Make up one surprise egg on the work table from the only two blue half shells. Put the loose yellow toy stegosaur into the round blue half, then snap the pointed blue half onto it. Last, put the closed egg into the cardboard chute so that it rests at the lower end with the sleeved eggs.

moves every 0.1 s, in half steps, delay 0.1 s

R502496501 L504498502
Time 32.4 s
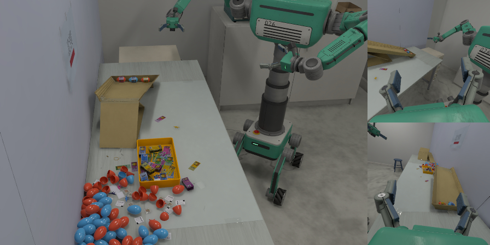C534 R481684772498507400400501502116e536622859 L594663634433507574566459564116e698618628

B501501499
B503503498
R504496500 B507507496
B511510494
L506498496 B515514491
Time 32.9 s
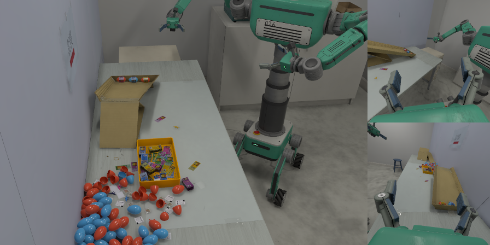C534 R482684771497507400400501503116e537622858 L594663633434507574566459563116e697618626

L506498496 B518517489
B522521487
B525523486
B529526483
B532529481
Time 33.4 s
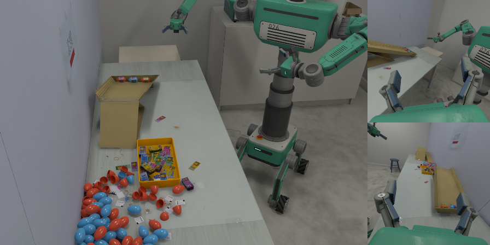C534 R486684764493507400400501507116e545622849 L592663622436507577568459560116e696618610

B535532480
B538535478
B541537476
B543539475
B545541474
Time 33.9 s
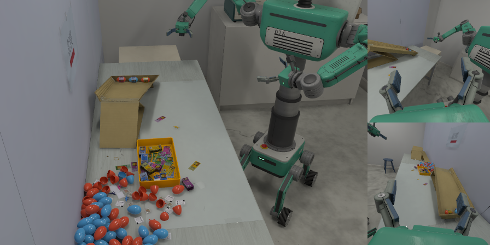C534 R493684750484507401401501516116e558622831 L587663598443507582573459554116e689618582

B548544472
B550545471
B551546470
B553548469
B555549468
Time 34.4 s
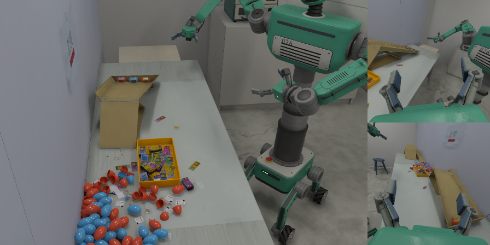C534 R500684733475507403403501525116e573622806 L579663574451507587578459547116e678618544

B557550468
B557551467
B557552467
B557551467
B557551467
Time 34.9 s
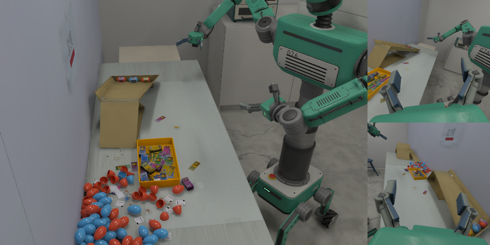C534 R507684709463507407407501537116e587622775 L564663541463507593584459536116e660618503

B557551466
B558552467
B557551467
B556550468
B554548469
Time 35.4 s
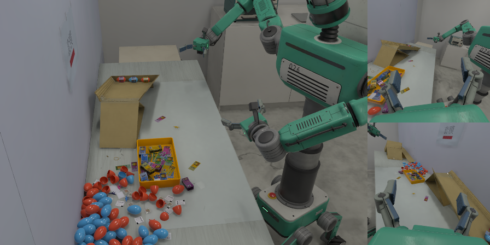C534 R510684687452507413413501549116e598622742 L546663512475507597588459526116e637618463

B553547469
B551546470
B549545471
B547543473
B545541474
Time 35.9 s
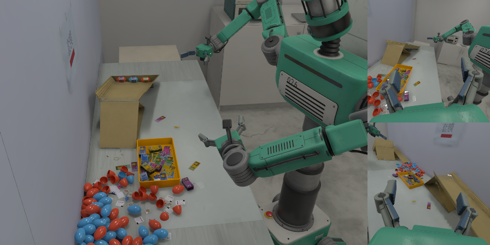C534 R510684666442507419418501558116e604623711 L527663489486507599590459516116e611618429

B543539475
B540536476
B537533478
B534531480
B531529482
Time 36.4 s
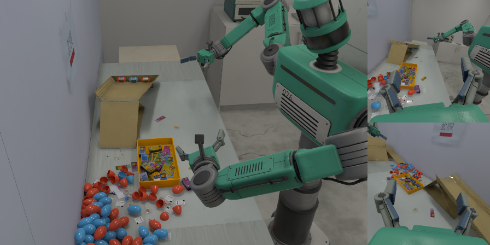C534 R509684650435507424424501565116e606623685 L510663472494507600591459508116e588618404

B527526484
B524522486
B520519488
B517516490
B513512492
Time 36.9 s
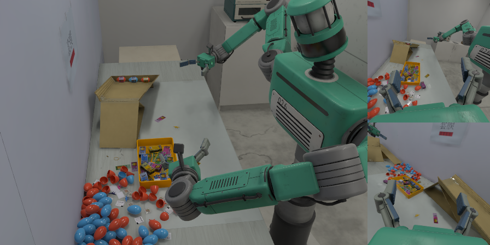C534 R507684640431507428427501569116e606623669 L499663462500507600591459503116e573618390

B510509495
B506506497
hold
hold
hold
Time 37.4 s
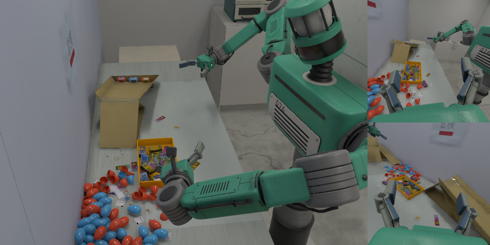C534 R507684637430507428428501570116e606623664 L496663459501507600591459502116e567618385

hold
hold
hold
hold
hold
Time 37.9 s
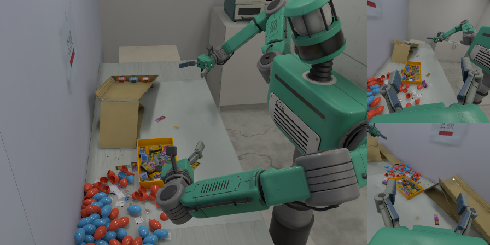C534 R507684637431507428428501570116e606622664 L496663460501507600591459502116e567618385

hold
R495494470503502497500
R486490438506504491500
R478486407507508488500
R471486391510510487500
R458486390511508485500
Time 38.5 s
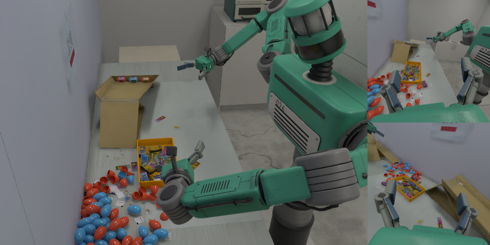C534 R503683626429513431431502572116e607621663 L496663460501507600591459502116e568618385

R444488399511508483500
R422492410511510483500
R406498414511512483500
R401506403511512483500
R408512387511510483500
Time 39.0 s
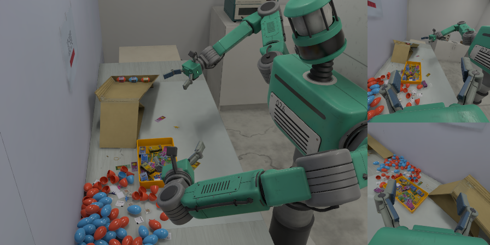C534 R488681602427528438436504577116e594629667 L496663459501507600591459502116e567618385

R423518365511510483500
R439522354513512484500
R461528352512514486500
R482536359512514486500
R504544374513514484500
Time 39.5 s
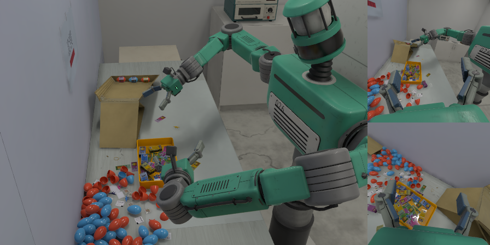C534 R467688566428548450446506584116e552653664 L496663460501507600591459502116e568618385

R512548391511514483500e375544410
R488558407511512485500
R451570419511512483500
R426578437513512484500
R425582452512512486500
